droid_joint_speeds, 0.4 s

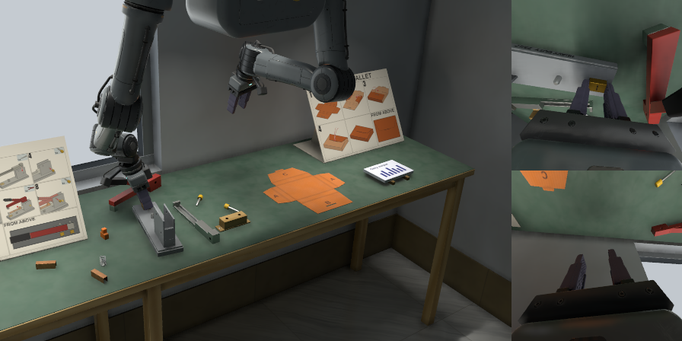R joints -27 -5 -11 122 40 -69 -45, 337 -221 268, 37 -3 -93, -16 98 -9, 42. L joints 2 16 -26 63 -46 -43 -40, 305 147 40, -7 -28 -96, 97 -24 0, 29. Torso joints 678. Base. Camera -1145 941 970, 68 -58 -45, -63 -77 4

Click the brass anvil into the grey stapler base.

[0.00, 0.01, 0.00, 0.01, 0.01, -0.01, 0.00, 0.54, 0.04, -0.02, -0.03, -0.12, 0.07, 0.06, -0.06, 1.00, -0.002, 0.000, 0.000, 0.000]
